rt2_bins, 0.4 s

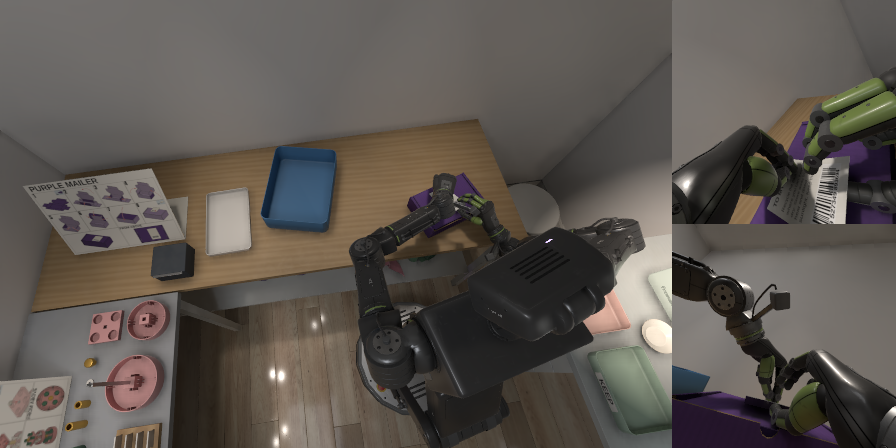R 405 -267 106, 84 44 -33, 41 -10 91, 28, tips 16 26 123, 24 69 126, 7 69 125, -10 40 66, -21 39 59. L 489 -249 88, 25 -20 -95, -73 60 -32, 0, tips 16 -48 122, 26 -47 124, 6 -49 123, -10 -43 56, -22 -42 51. Base. Camera 47 309 1130, 40 -12 -91, -35 -94 -3

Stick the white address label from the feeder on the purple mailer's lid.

0 110 126 130 128 128 128 108 128 126 128 128 128 128 128 128 128 128 128 128 128 128 128 129 128 127 128 128 128 255 128 128 128 128 128 128 128 128 128 128 128 128 128 128 128 128 128 128
